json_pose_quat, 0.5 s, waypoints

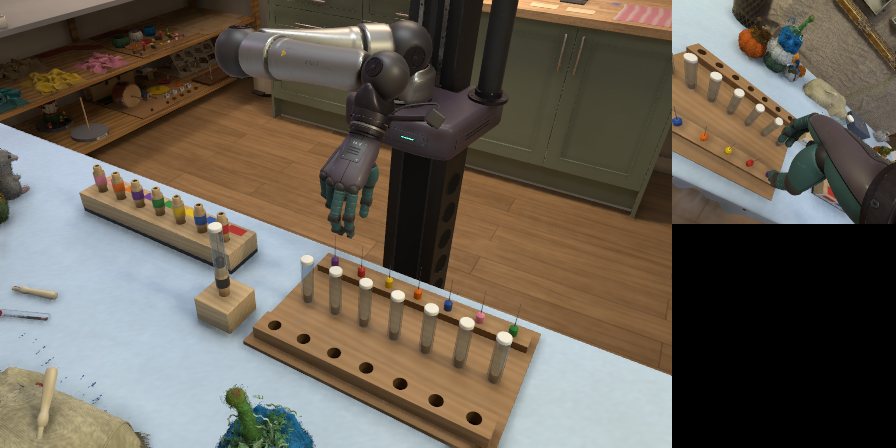R 466 189 138, 0 0 -100, 99 16 0, 45, tips 15 17 124, 24 77 126, 6 77 126, -10 40 66, -21 39 59. Base. Camera 1062 639 666, -63 -52 -58, -64 77 1
{"arm": {"position": [0.466, 0.189, 0.138], "rotation": [0.000, -0.648, -0.762, 0.000], "gripper": 0.045, "thumb": [0.015, 0.017, 0.124], "index": [0.024, 0.077, 0.126], "middle": [0.006, 0.077, 0.126], "ring": [-0.010, 0.040, 0.066], "little": [-0.021, 0.039, 0.059]}, "base": [0.000, 0.000, 0.000]}

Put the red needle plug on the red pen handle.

{"arm": {"position": [0.460, 0.206, 0.116], "rotation": [-0.003, -0.647, -0.762, -0.005], "gripper": 0.046, "thumb": [0.015, 0.016, 0.124], "index": [0.024, 0.078, 0.126], "middle": [0.006, 0.078, 0.126]}}
